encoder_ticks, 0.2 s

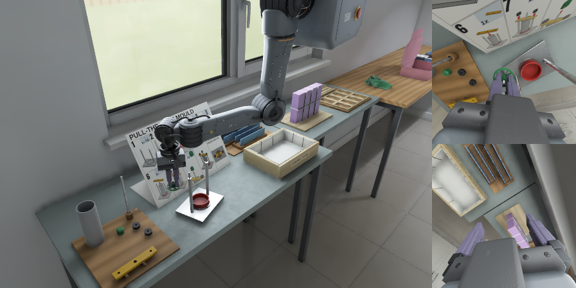R joints 88 54 -102 141 -83 -11 117, 289 -224 354, 0 0 -100, 86 -50 0, 94. L joints -1 -2 63 93 -37 -91 -63, 250 548 122, 0 1 -100, -60 -80 0, 13. Torso joints 662. Base. Camera -437 1136 799, 55 -66 -51, -78 -63 -2
3045,2664,892,3654,1108,1918,3375,94,2038,2024,2759,3107,1630,1017,1333,13,662,0,0,2048

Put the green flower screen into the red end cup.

3045,2665,893,3655,1109,1917,3375,94,1997,1933,2780,3201,1602,1016,1322,9,662,0,0,2048
